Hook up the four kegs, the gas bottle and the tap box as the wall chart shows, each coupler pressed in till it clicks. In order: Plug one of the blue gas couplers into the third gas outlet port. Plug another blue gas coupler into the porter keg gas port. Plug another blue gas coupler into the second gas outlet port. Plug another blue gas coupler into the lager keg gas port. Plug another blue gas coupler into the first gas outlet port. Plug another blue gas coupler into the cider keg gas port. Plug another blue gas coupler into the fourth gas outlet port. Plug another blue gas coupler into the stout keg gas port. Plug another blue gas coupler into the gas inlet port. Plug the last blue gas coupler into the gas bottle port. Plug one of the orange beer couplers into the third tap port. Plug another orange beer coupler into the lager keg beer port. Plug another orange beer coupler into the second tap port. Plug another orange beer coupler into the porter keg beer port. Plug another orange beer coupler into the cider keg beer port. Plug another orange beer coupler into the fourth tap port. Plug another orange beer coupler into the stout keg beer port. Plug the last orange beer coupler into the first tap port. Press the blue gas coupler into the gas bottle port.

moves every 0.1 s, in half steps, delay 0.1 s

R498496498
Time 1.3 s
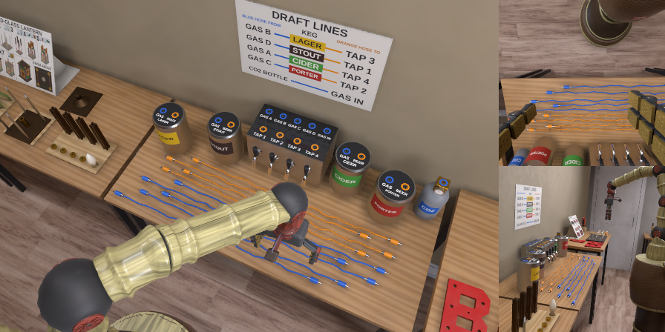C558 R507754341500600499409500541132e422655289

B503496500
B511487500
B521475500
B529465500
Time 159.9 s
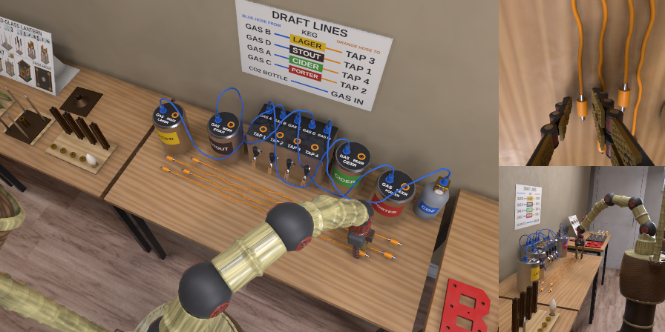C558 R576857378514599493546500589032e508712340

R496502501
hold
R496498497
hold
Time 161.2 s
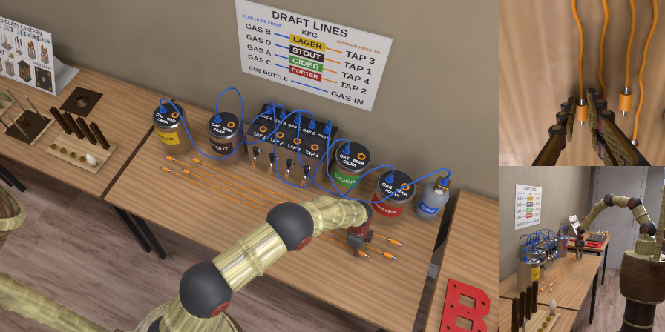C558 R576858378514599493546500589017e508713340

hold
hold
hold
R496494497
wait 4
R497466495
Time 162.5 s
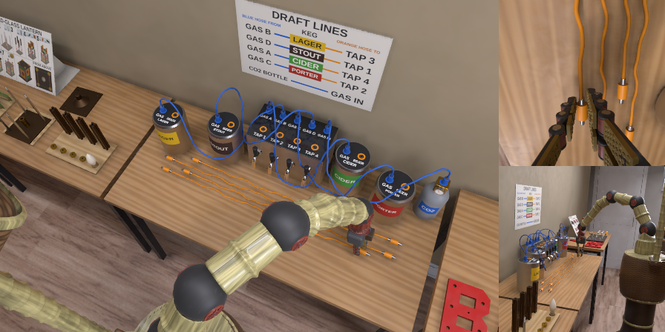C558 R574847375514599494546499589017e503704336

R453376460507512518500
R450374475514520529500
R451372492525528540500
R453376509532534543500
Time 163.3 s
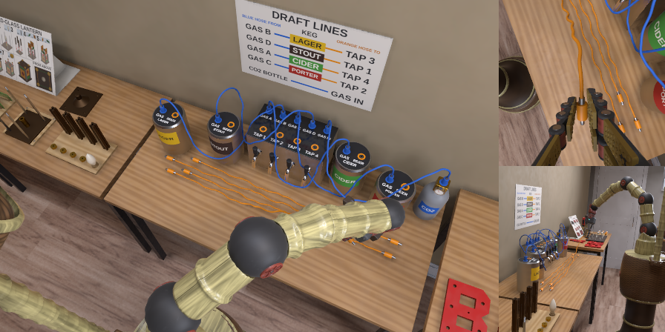C558 R556797372478594525573499569017e491677315

R455408558547536532500
R453416570549534528500
R453424578550536526500
R453434590551536523500
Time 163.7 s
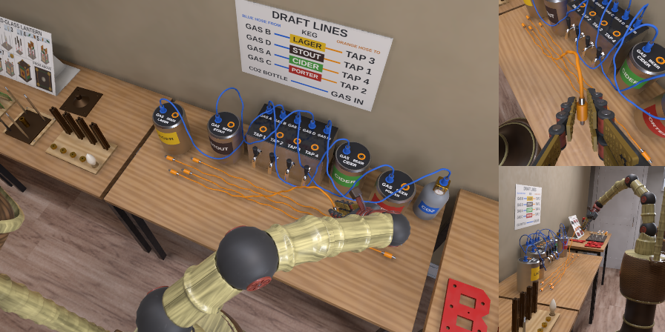C558 R547779384470575559588498548017e486672308

R453438603553536519500
R451446612552538515500
R451454619551538510500
R452464623547536508500
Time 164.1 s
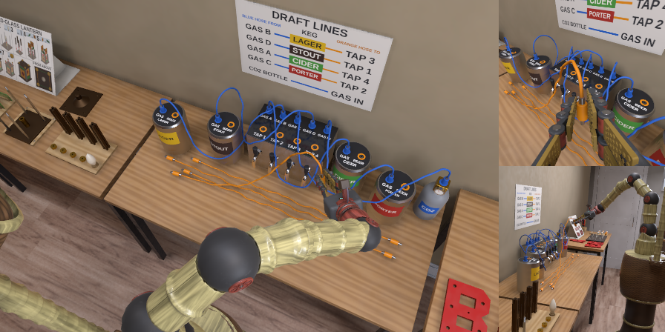C558 R538767405480545587597498523017e477671308

R454476625542532504500
R460492627530530502500
R464508627518526500500
R469534620508516500500
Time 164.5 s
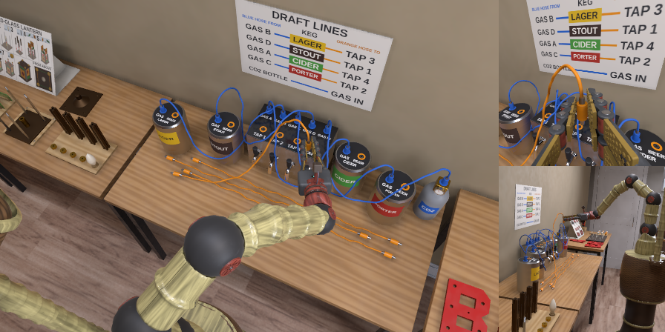C558 R529762432501518598600499499017e471675317

R476564607
R488594579
R496616550
R498616522
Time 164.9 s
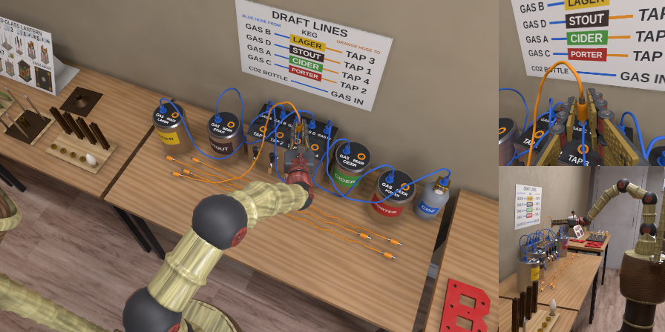C558 R524774454508515599600498492017e474686333

R498604510
R500574512
R500548522
R499520533
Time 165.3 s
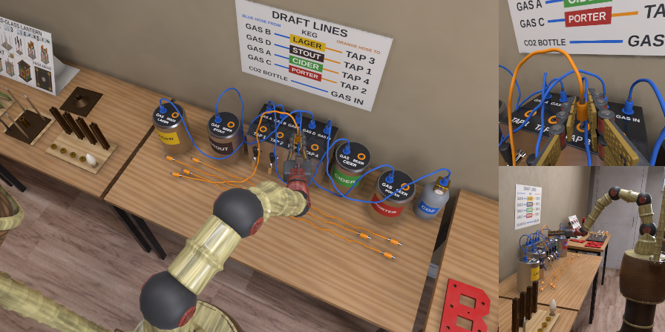C558 R525797460508514599600499492017e481702345

R499508535
R500498522
hold
hold
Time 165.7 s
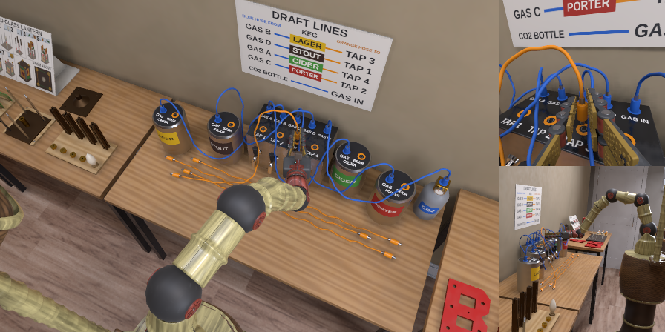C558 R525799465508514599600499492017e481705348

hold
hold
hold
R500498498
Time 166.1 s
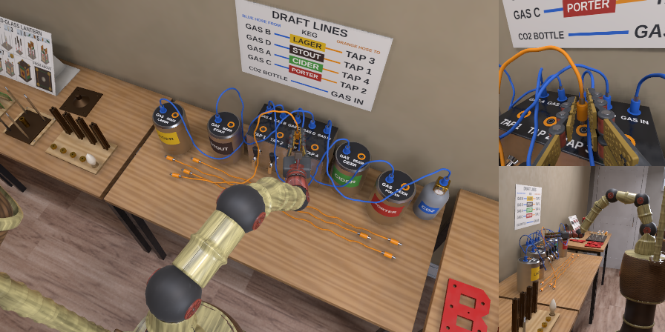C558 R525799465508514599600498492017e481704348

R500498498
R500498498
hold
hold
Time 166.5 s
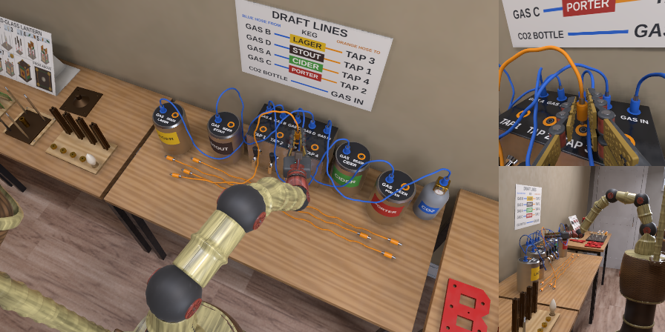C558 R525799465508514599600499492017e482705348

hold
R488490500504500499500
R476484499507500497500
R471490500507500497500
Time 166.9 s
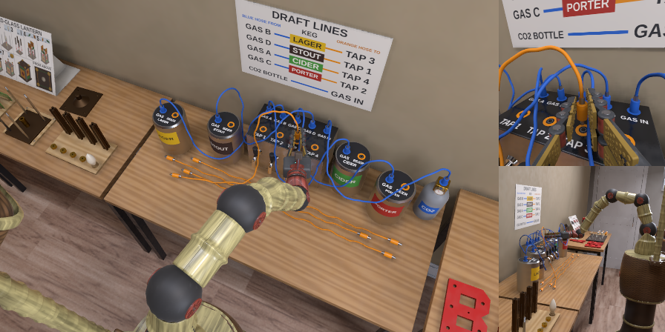C558 R524799465508513599600498492017e481705348

R475500501
R487514502
R498522500
R509518498
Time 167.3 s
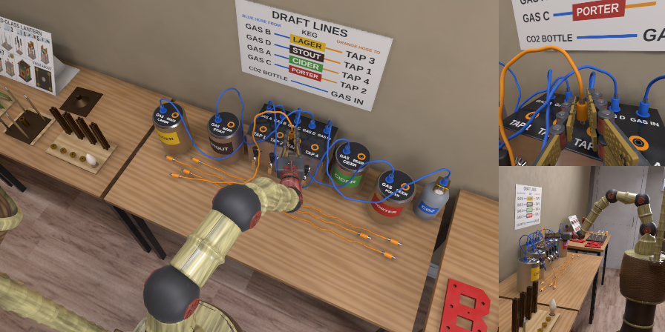C558 R520800466508510599600497492017e480707349

R517508495
R524500495
R530498494
R538496493
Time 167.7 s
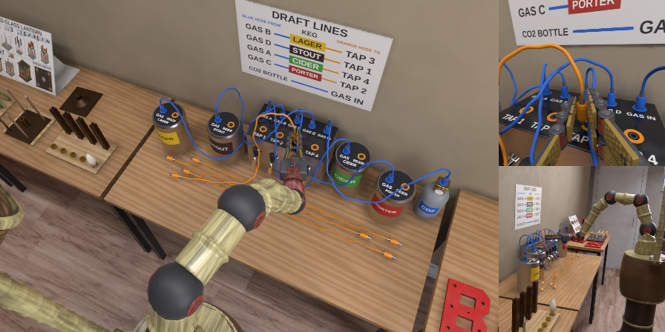C558 R524802465508510599600497492017e483709349

R542496494
R527496495
R507496497
R486492499
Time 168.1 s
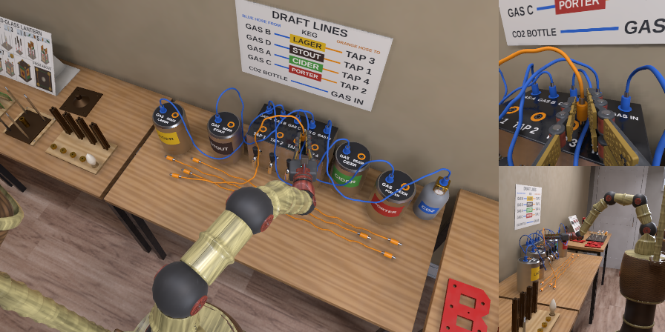C558 R530802465508510599600497493017e486710349

R471490500
R471492500
R480492500
R490494500
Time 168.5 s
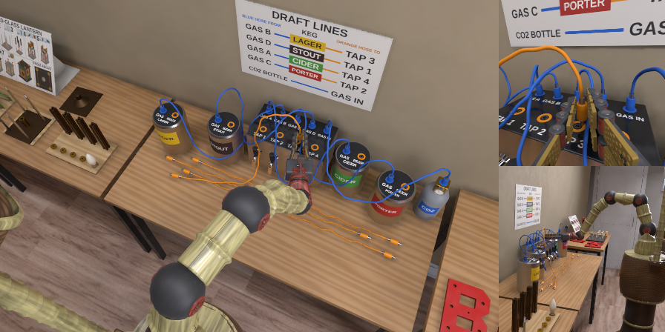C558 R527801465508510599600497492017e484708349

R496496499
hold
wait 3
R498494498
hold
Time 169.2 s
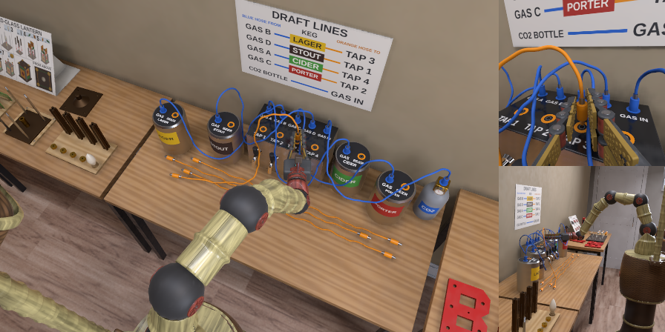C558 R525801465508510599600497492017e483708349

hold
hold
R499492506477500501500
R498488512459500500500
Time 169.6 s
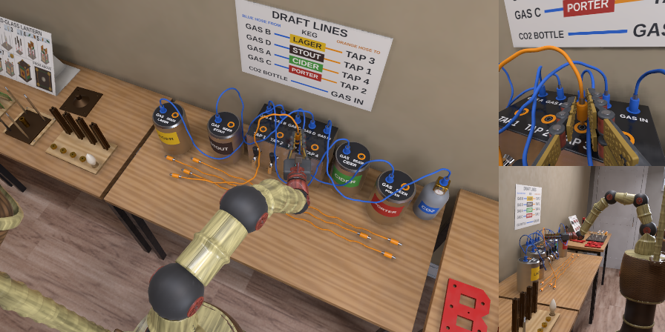C558 R525801465508512599600498492017e483708349

R498488508465502499500
R498504502
R500514502
R502516500
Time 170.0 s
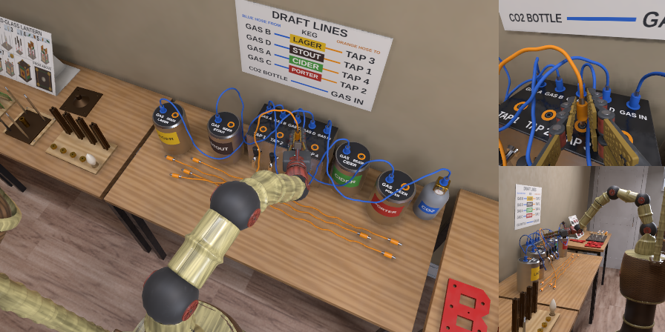C558 R525801467509530595600496492017e479699347

R500514498
R499514496
R497522493498500500500
R496530491494500501500
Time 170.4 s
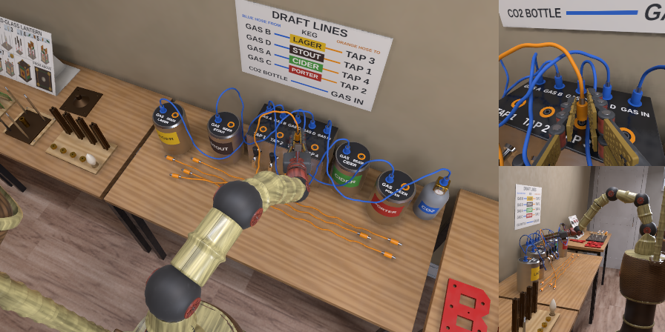C558 R525803467509529595600496492017e480701348

R496538491
R496542491491500502500
hold
R497530495
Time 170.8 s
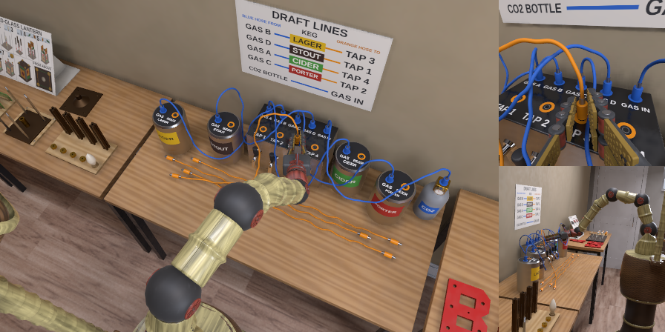C558 R525806467509530595600495492017e481703349

R498512500495500503500
R500502502500500502500
R500498502
hold
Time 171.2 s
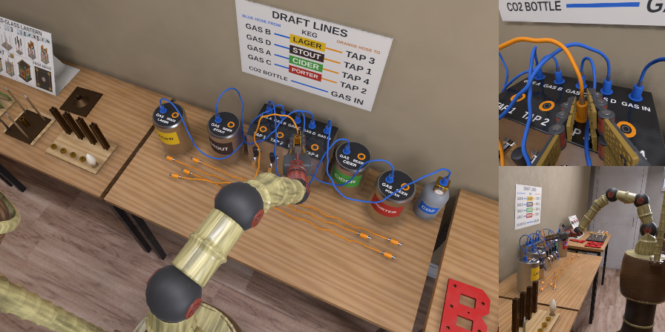C558 R525806467508531595600496493017e481703349

hold
R500498502502500500511
hold
hold
hold
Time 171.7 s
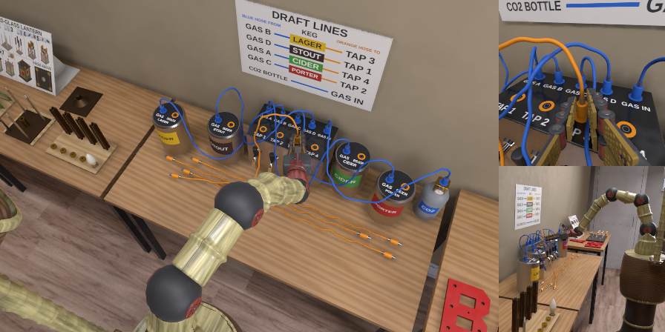C558 R525806467508530595600496493018e481703349

hold
hold
hold
hold
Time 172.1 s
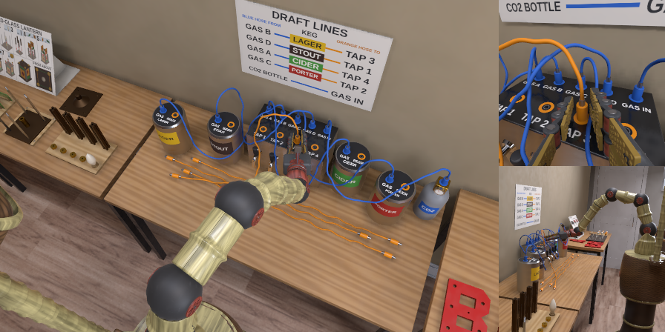C558 R525806467508530595600496493027e481703349

R499496496495500503500
R499494494493502507500
R499494494491502506500
R499494494489500504500
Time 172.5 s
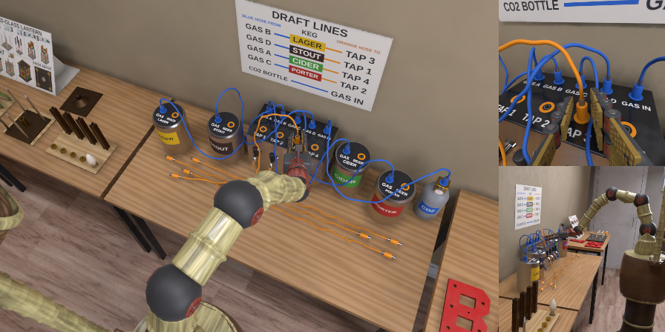C558 R525806467508533594600498492028e480701349

R499494496
hold
hold
R500496498500500500472
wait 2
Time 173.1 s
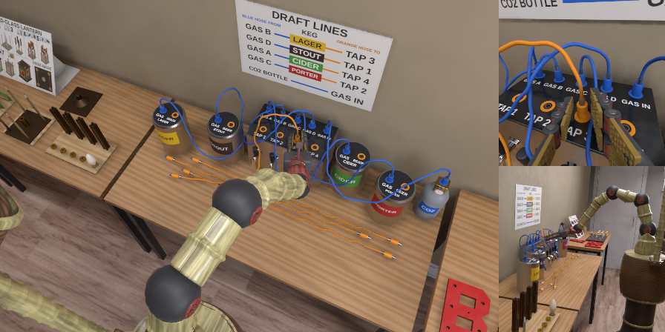C558 R525805466508538592600499492028e480699348

hold
hold
hold
hold
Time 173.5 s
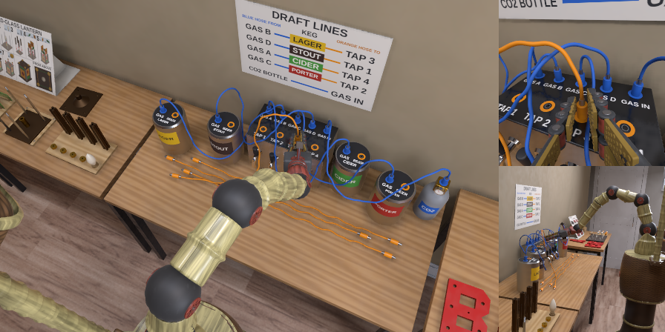C558 R525805467508537592600499492018e480699348

hold
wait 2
R497504495498500500500
R495510493
R496522491496500501500
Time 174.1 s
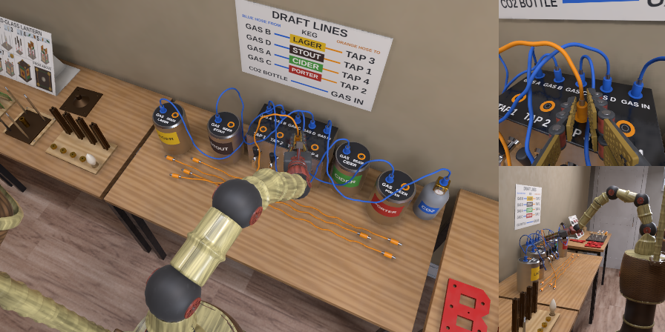C558 R525805467508537592600499492017e480699348

R496532489491500502500
R496532489
R496530489493502503500
R497518495495500503500
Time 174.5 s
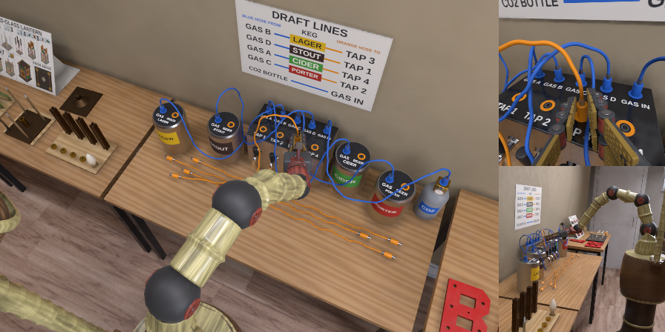C558 R525805466508537593600498492017e480700348

R498504500498500502500
R498502500
hold
hold
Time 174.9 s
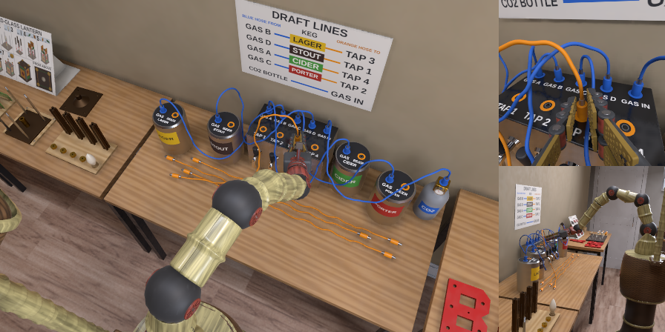C558 R525805466508537592600499492017e480699348

R498500498500500500511
hold
hold
hold
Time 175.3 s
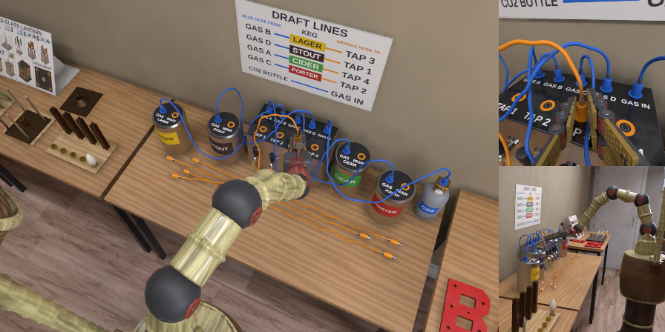C558 R525805466508537592600498492017e480699348

hold
R498500500
hold
hold
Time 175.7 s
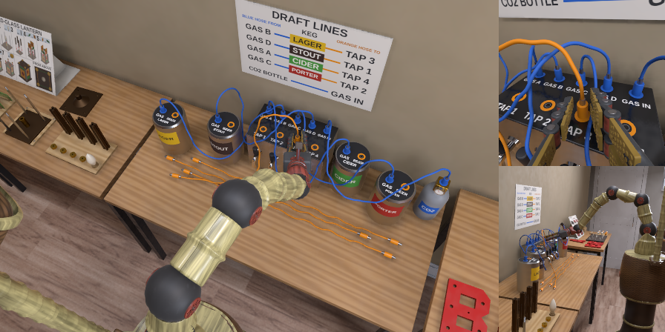C558 R525806467508537592600498492028e480699348

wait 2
R497492467500500502504
R493482433
R487464403494494501500
R479450392488484500500
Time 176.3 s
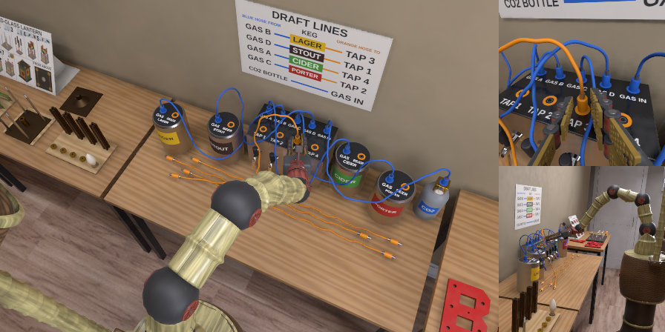C558 R525804461508538592600499492028e479696344

R473444403482466498500
R466450417476452499500
R461458431472442496500
R451462441471434492500
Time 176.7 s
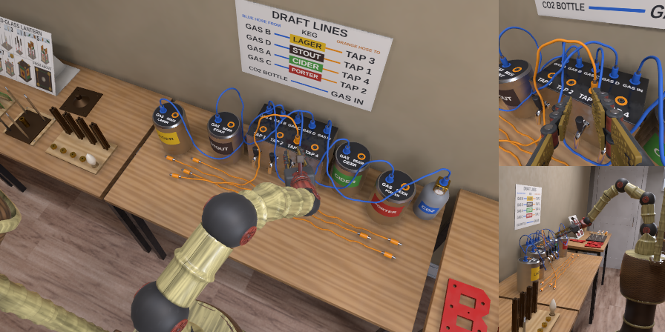C558 R518793439485550585598498518032e479680330

R443462448469426490500
R434464454471420484500
R426468460471418480500
R418472471474416476500
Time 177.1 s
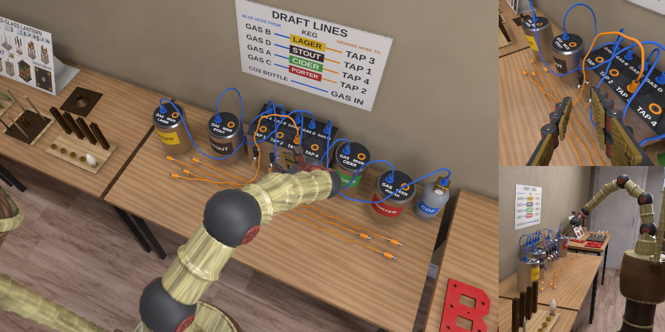C558 R507787429456566561580498560032e479676330

R413476478479414473500
R405482487486414471500
R399486494490414469500
R396488499494416470500
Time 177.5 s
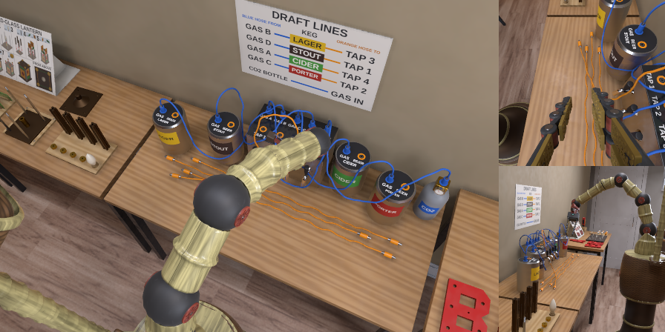C558 R490784425446582519532499595032e473674338

R395494503498416471500
R394498507504416472500
R394500511508414473500
R393504513513416474500
